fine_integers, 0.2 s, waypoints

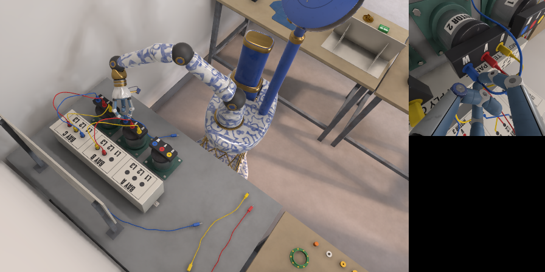R 346 -443 182, 61 41 -68, 56 39 73, 18, tips 0 27 100, 9 7 142, -9 7 141. Base. Camera 963 143 1488, -47 -13 -87, -42 91 8
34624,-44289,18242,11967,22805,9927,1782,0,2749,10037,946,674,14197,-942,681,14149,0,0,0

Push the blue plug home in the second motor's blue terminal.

34660,-44325,17117,12049,22862,9898,470,0,2808,10107,-563,-175,13174,463,-191,13216,8,22,3
